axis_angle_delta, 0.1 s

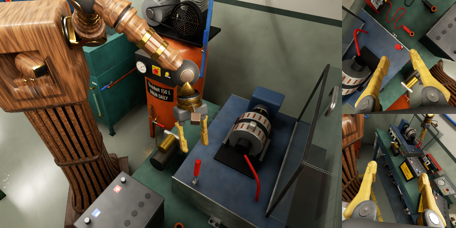R 368 -97 1263, -3 92 -39, 96 14 26, 100. L 509 518 1200, 40 7 -91, 18 -98 0, 50. Camera 883 366 1712, -70 15 -70, 20 98 1

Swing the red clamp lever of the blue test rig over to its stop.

right position: 0.0 0.0 0.0; rotation: -0.39 -0.31 -0.87 0.1
left position: 1.6 0.3 -3.4; rotation: -0.43 -0.70 0.58 0.4; gripper: 4.5
